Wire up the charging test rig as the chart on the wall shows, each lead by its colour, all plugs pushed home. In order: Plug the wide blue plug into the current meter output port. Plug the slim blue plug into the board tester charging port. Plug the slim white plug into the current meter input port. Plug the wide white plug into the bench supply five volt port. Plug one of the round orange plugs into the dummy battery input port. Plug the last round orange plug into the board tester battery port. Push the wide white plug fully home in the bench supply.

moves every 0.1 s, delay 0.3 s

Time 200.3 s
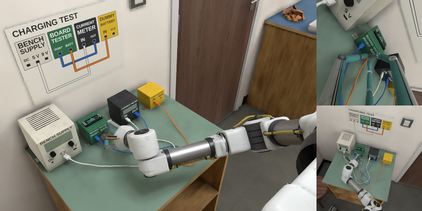C540 R448688433446552566550457575002t500490698i502501696m491507699e576650394

R508505493509496508500t500498500i502501500m499501500
R511508491512494511500t500496500i503502500m497501500e527509493
R509509491512494511500e525508493
R506507493508495508500i506503501m497501500
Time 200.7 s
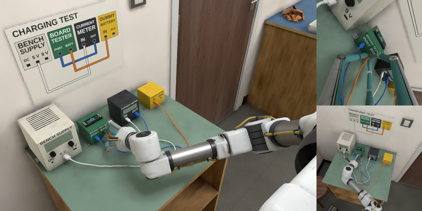C540 R448689433444548567550456574007t500488699i504502696m489508700e578651393

Rt500499500i507504502m498500500
R500499498502499501500i506503503
Rt500499501i504502502
R500499499t500499501
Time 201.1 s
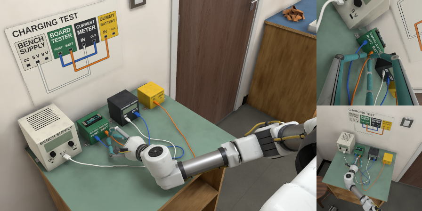C540 R451691431435533568551453572016t500484699i509505697m486509700e586654391

Rt500501501i498499500m503498500
Rt500505500i496498500m505497500
Rt500506500i496498500
Rt500506500i496498500m505497500
Rt500503499i496498499m504497499
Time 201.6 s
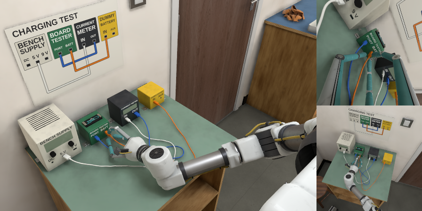C540 R451691431434532568551452572019t500484700i513508699m486509700e587654391

Rt500506498i492495497m508495497
Ri494496498
Rt500504499i497498499m505497498
hold
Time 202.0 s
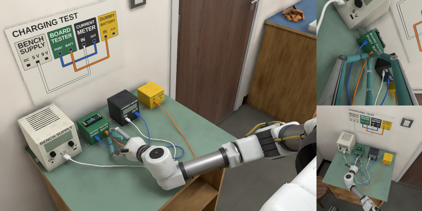C540 R451691431434532568551452572006t500491700i508505699m492505700e587654391

hold
hold
R500496499
R500494499
R499493499
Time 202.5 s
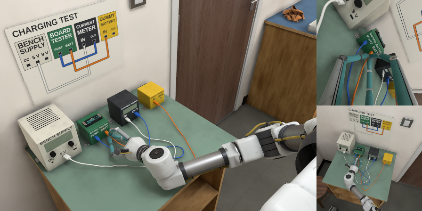C540 R451691431434532568551452572003t500492699i506504698m493504699e587654391

R498494500
R497496502
R495497503
R494498505
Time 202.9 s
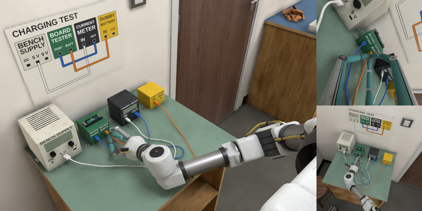C540 R451690431434532568551452572002t500492699i505503698m493505699e587654391

R493499506t500504499i497498499m506496498
R493499507i497498499m507496498
R493499507
Rt500505498
